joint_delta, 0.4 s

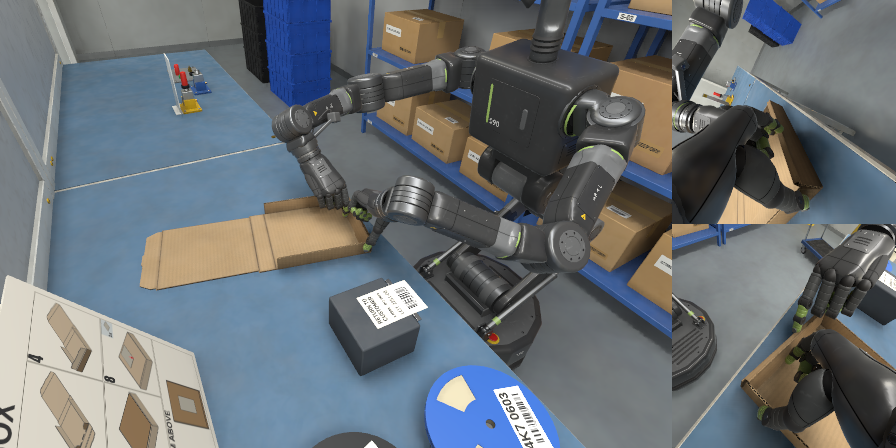R joints 92 10 -74 41 -72 94 117, 581 -56 829, -23 -13 -96, -16 98 -9, 44, tips 21 7 124, 12 87 124, 6 43 75, -10 40 66, -21 40 59. L joints 68 24 -40 76 93 -85 -79, 576 72 840, 24 -27 -93, 36 92 -17, 60, tips 14 4 124, 17 -99 126, 6 -43 74, -10 -40 66, -22 -39 59. Torso joints 179. Base. Camera 949 630 1386, -37 -69 -62, -89 46 2

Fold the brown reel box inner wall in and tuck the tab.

R500493491498497517485486t488507500i509500502m500500500l500500500 L502492491505482511517487t496495500i496505501m500500500r500500500l500500500 B500500500
